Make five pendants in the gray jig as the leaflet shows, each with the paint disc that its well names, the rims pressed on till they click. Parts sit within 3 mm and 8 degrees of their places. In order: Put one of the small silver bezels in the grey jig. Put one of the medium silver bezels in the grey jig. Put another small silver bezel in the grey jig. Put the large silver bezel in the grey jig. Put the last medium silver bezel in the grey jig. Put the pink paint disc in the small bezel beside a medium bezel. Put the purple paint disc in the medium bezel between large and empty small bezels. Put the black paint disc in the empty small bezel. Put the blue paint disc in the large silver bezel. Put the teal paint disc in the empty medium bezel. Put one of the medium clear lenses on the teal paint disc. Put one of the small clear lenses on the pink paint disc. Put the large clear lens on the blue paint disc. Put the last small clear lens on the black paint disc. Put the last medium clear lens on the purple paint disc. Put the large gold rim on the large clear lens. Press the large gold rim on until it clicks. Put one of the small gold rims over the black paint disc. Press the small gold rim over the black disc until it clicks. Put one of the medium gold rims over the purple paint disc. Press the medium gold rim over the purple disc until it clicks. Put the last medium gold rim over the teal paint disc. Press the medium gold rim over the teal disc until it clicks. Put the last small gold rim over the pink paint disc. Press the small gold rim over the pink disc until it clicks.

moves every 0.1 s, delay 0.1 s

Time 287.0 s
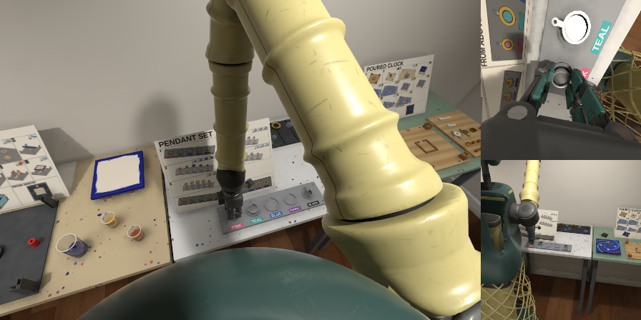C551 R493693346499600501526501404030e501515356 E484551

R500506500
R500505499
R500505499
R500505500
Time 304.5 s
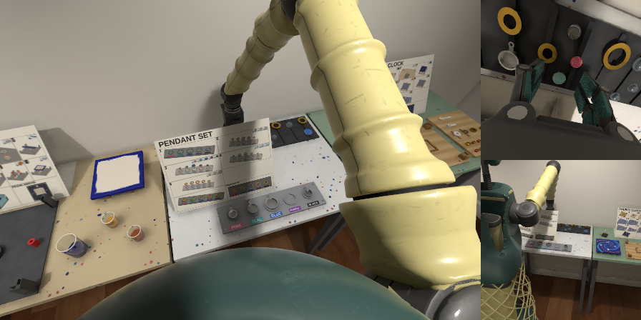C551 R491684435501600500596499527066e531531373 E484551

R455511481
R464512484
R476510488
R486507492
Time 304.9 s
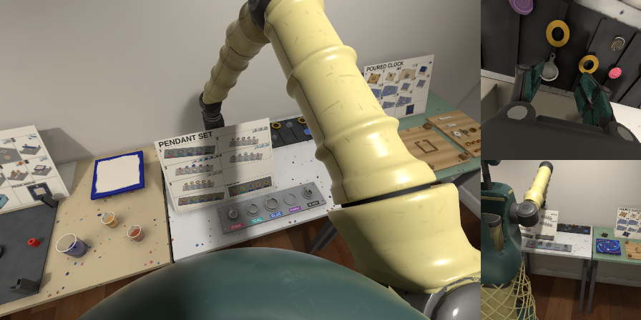C551 R472688427501600500596499528066e517534371 E484551

R494503497
R498500499
hold
hold
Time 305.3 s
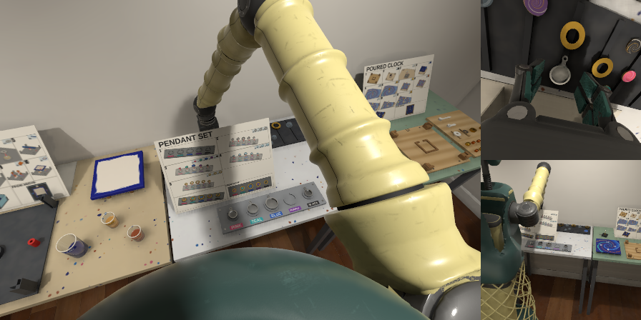C551 R468690425500600500596500528066e513535370 E484551

hold
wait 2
R499503500500500500486
R499506500
R499509500
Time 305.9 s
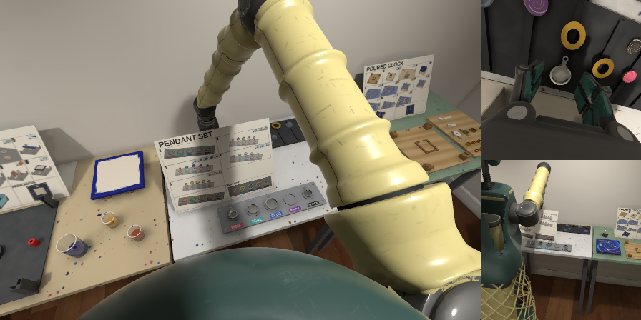C551 R468691425500600500596500528054e513536371 E484551

R500510500
R500509500
R500506500
hold
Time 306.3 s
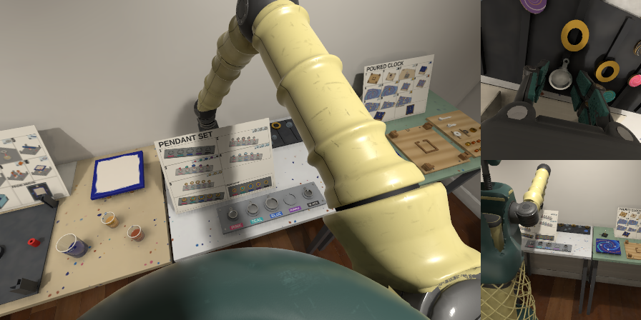C551 R468695426500600500596500528052e512539371 E484551

hold
R500499500500500500483
hold
hold
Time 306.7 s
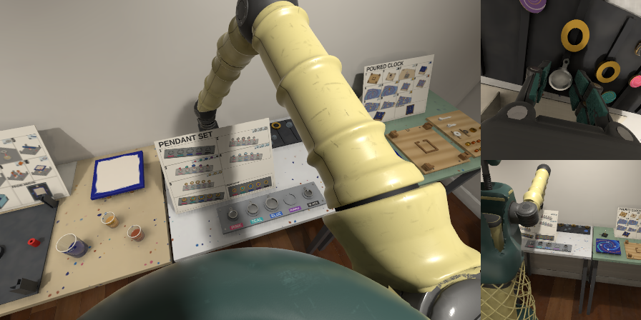C551 R468695426500600500596500528039e512539371 E484551

hold
hold
R500500499500500500494
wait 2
R500500500
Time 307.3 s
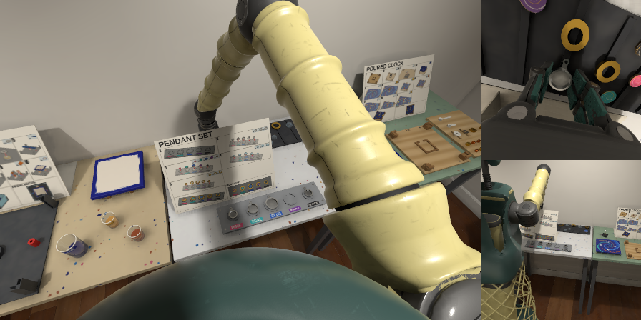C551 R468695425500600500596500528039e512539371 E484551

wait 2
R500494500
R501487500
R507477503
R516471507
R531474514
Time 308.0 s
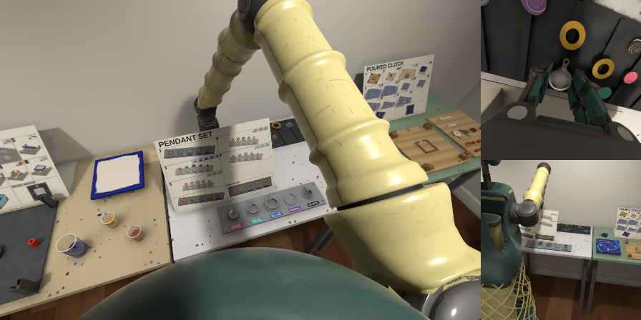C551 R469690426500600500596500528039e514535370 E484551

R545484518e538489506
R552492520e543495508
R553495519e541498507
R554497517e539499505
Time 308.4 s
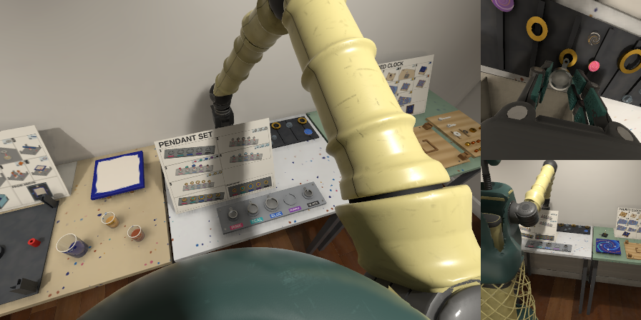C551 R486682433500600500596500528039e528529372 E484551

R554498515e539500504
R555500511e538500503
R557502507e538498501
R557503499e537496499
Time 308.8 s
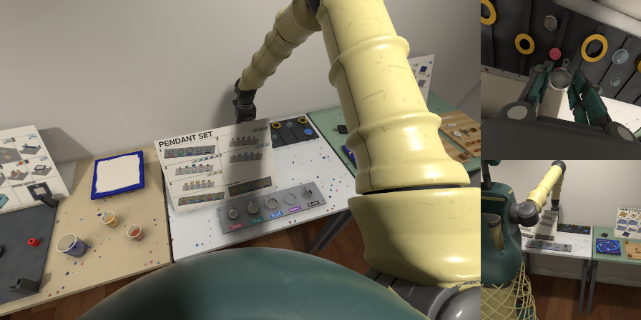C551 R513681439500600500596500528039e550529374 E484551

R554503490e536494497
R552503480e535490494
R548503473
R542503465
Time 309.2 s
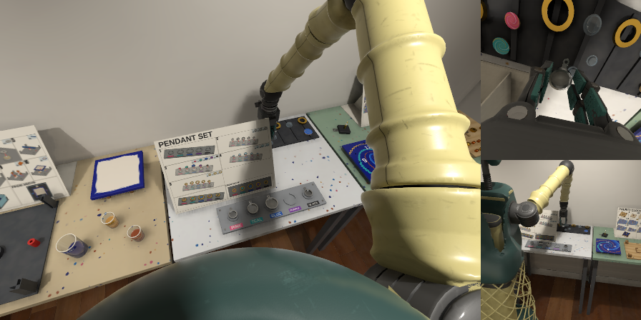C551 R534683435500600500596500528039e562526372 E484551

R537503458499501499500
R530501452
R524499449
R518497445
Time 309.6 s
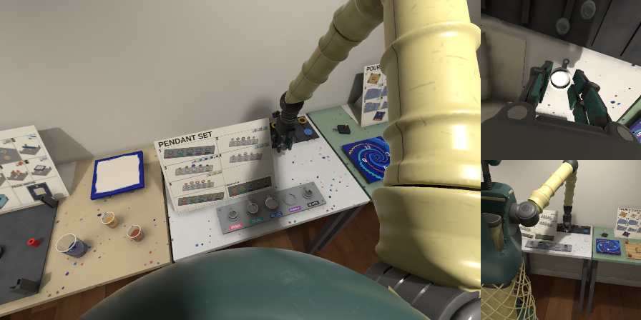C551 R551684415500600500596500527039e570516366 E484551

R513497444
R507498444
R502500443
R496505443
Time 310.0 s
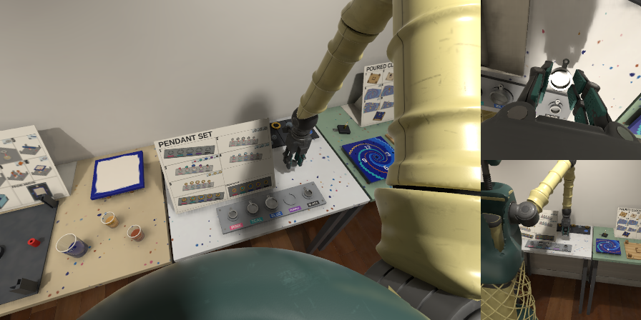C551 R555683394500600500596500527039e566509363 E484551

R492510445
R489515452
R489516461
R491513473
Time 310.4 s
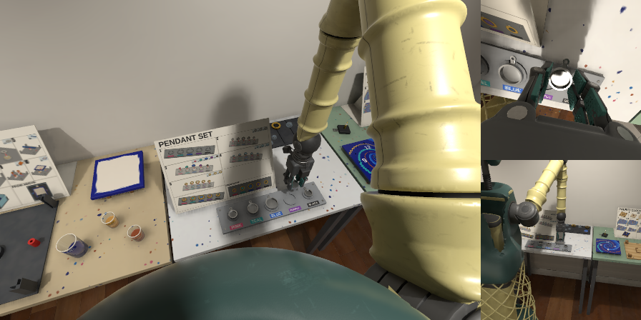C551 R553687371501600500596499527039e549509365 E484551

R494508484
R497504493
hold
hold
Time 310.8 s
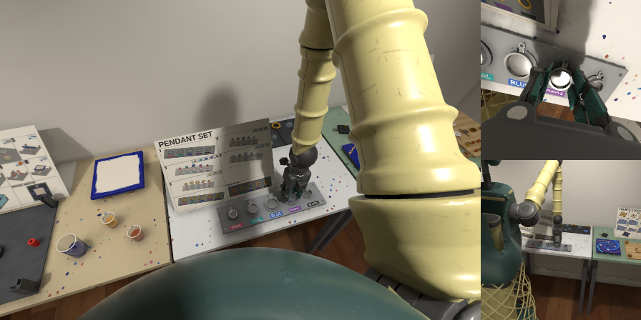C551 R550692363501600500596499527039e539513366 E484551

R500499500
hold
hold
hold
hold
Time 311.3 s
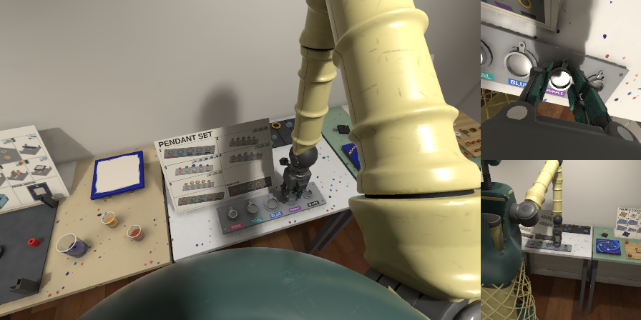C551 R550691363501600500596499527039e540513366 E484551

hold
R500501499
R500503498
R500505499
R500505500
R500505500
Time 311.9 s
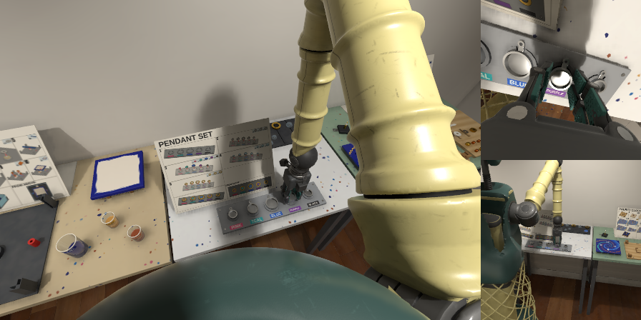C551 R550693363501600500596499527039e539515367 E484551

R500505500
R500506500
R500506500
hold
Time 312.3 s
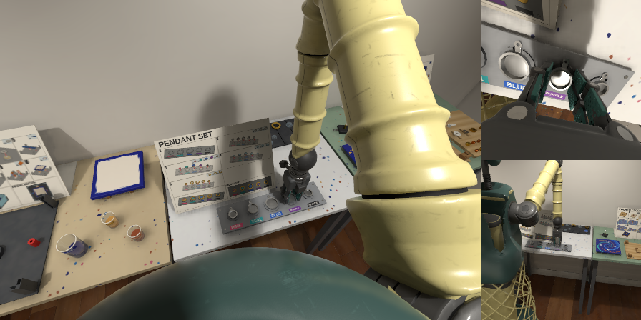C551 R550695363501600500596499527039e538517368 E484551

hold
R499501500500500500510
R499501500500500500509
R500500500
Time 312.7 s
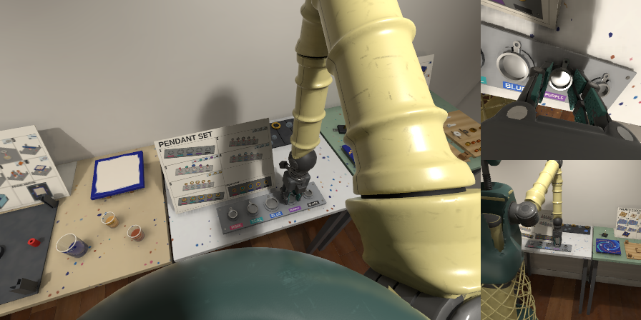C551 R550696363501600499596499527045e538518369 E484551

hold
hold
hold
hold
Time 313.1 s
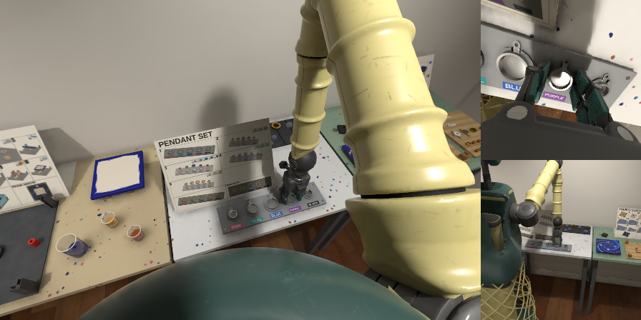C551 R550696363501600499596499527048e538518369 E484551

R500494500
R500487500
R500477503
R502470509500500500503
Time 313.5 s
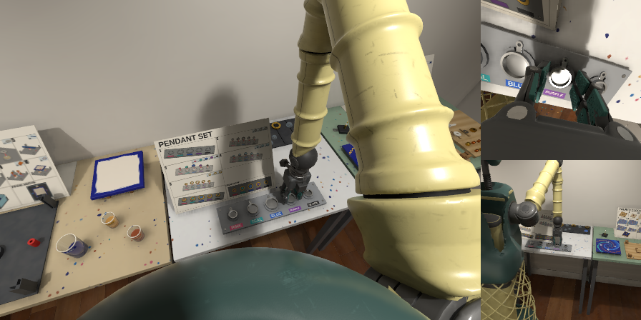C551 R550692363501600499596499527048e539515367 E484551

R506469525500500500503
R509474539
R510482550
R509490553e546500497
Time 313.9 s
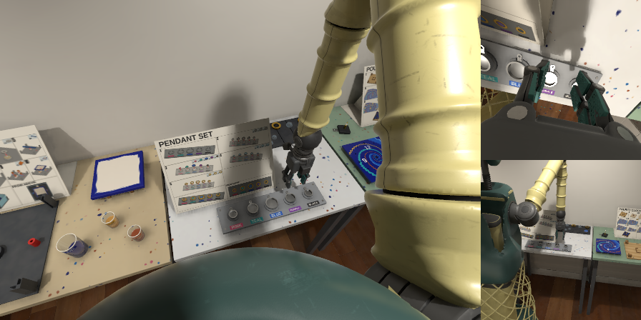C551 R553680376501600500596499527051e552503361 E484551

R505495554e538509502
R500498555e528515506
R494503554e516520510
R488507553e508524513
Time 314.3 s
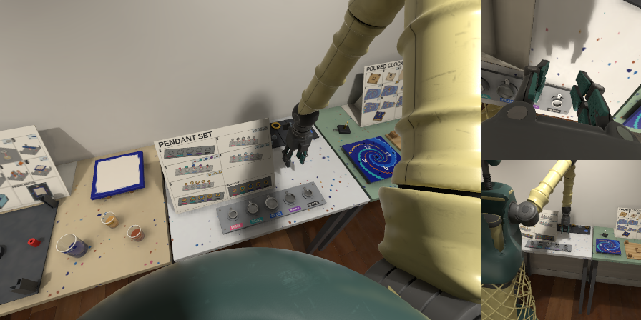C551 R555679399501600499596500527051e569506361 E484551

R483509551e501526514
R480508549e497526514
R475506547
R468504544
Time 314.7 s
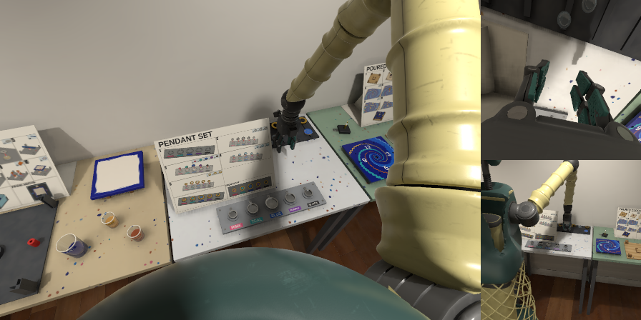C551 R548682421501600499596500527051e571517367 E484551

R460501536
R454499530
R449500523
R448502518
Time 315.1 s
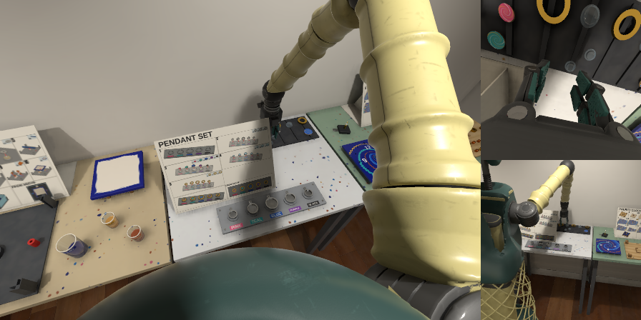C551 R528683437501600499596500527051e558528373 E484551

R448507514
R449511511e467519506
R455514508e471520505
R462514506502500501500e475518504
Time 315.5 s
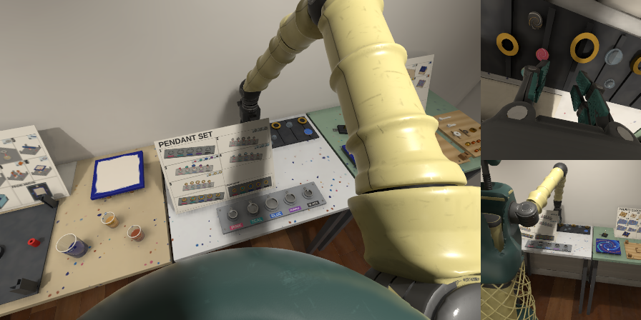C551 R509686442501600499596500527051e546534375 E484551

R475511503
R485506501
R493503500
hold
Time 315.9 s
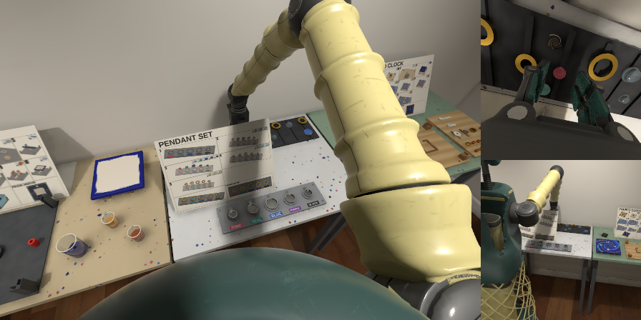C551 R499691444500600500596500527051e538540377 E484551

hold
hold
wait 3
R500504500500500500485
R500508500
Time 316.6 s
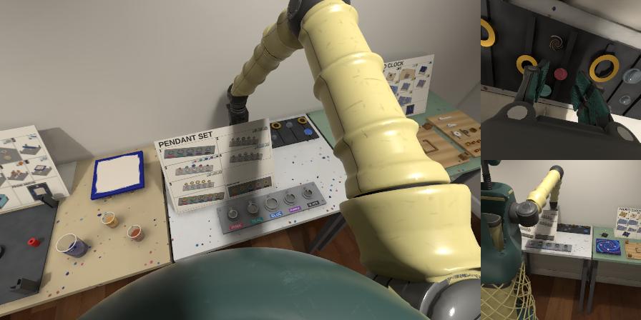C551 R499691444500600500596500527051e538540377 E484551

R500511500
R500512500
R500510499
R500506499
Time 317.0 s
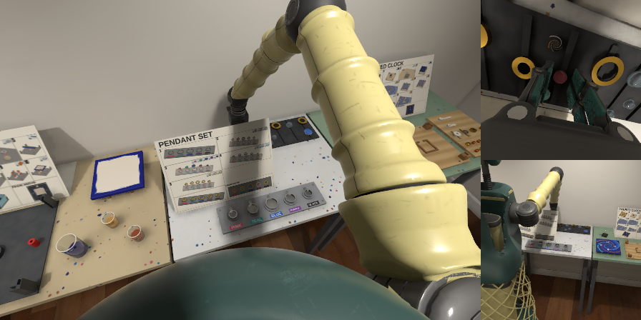C551 R499695444500600500596500527036e537543377 E484551

R500502500
hold
hold
R500499500500500500484
